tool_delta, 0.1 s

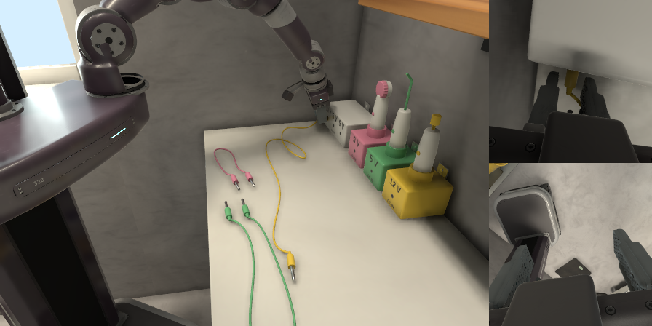R -304 215 107, 0 100 0, -38 0 -92, 94. L 224 430 971, 25 91 31, 11 29 -95, 28. Base. Camera 477, -2 52 85, 100 4 0

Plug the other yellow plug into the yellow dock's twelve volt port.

R500500500500500500500 L492514467495501509500 B500500500
